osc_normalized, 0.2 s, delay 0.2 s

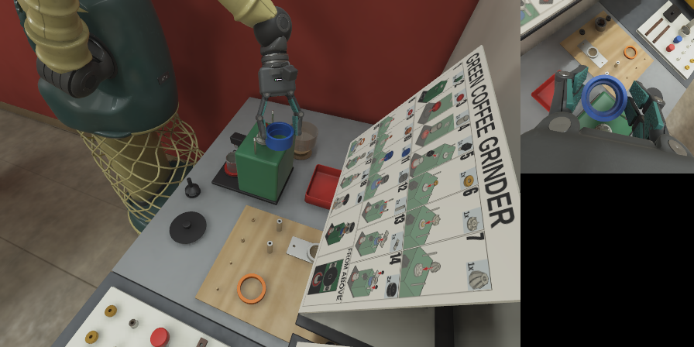R 719 -213 1059, 28 -49 -82, -88 -48 -1, 71. Camera 879 -715 1491, -26 61 -75, 93 37 -2

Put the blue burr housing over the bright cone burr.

[-0.151, 0.131, -0.011, 0.000, 0.000, 0.000, -0.04]
